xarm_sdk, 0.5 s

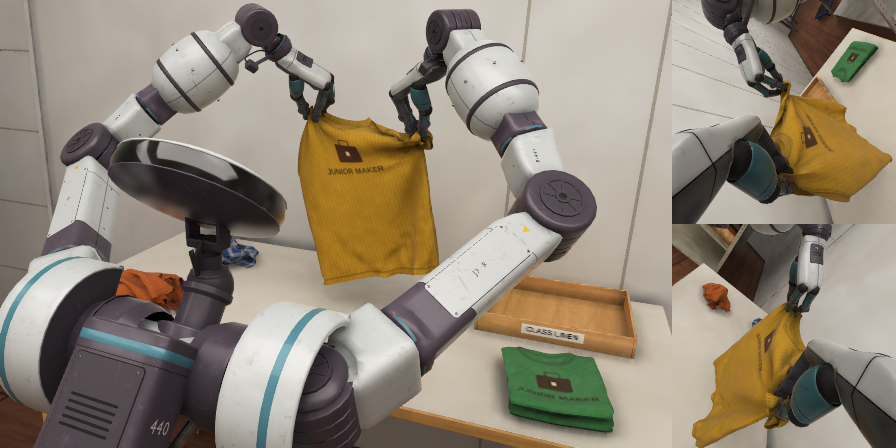R 833 -119 1286, 32 -13 -94, 37 93 0, 0, tips 21 45 154, 31 64 155, 6 62 155. L 834 144 1306, 51 18 -84, -33 94 0, 0, tips 21 -44 154, 29 -64 155, 5 -63 154. Base. Camera -501 -500 1487, 88 38 -30, 40 -91 3
right.set_servo_cartesian([833.2, -118.6, 1286.4, -179.9, 20.4, 158.2])
right.set_gripper_position(0)
right.move_thumb(21.3, 44.6, 154.5)
right.move_index(31.1, 63.6, 155.3)
right.move_middle(5.6, 62.4, 154.9)
left.set_servo_cartesian([834.2, 144.2, 1306.1, -180.0, 32.4, -160.5])
left.set_gripper_position(0)
left.move_thumb(20.7, -44.0, 154.4)
left.move_index(29.2, -64.1, 155.3)
left.move_middle(5.3, -62.8, 154.4)
base.move(0.0, 0.0, 0.0)

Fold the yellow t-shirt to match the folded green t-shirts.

right.set_servo_cartesian([832.9, -118.8, 1286.3, -179.9, 20.4, 158.2])
right.move_thumb(23.4, 68.7, 146.4)
right.move_index(29.1, 48.2, 149.4)
right.move_middle(6.4, 54.8, 151.1)
left.set_servo_cartesian([834.2, 144.4, 1306.0, -180.0, 32.4, -160.5])
left.move_thumb(23.0, -67.4, 146.5)
left.move_index(28.7, -47.3, 149.1)
left.move_middle(6.3, -56.8, 151.8)
base.move(0.1, 0.0, 0.0)
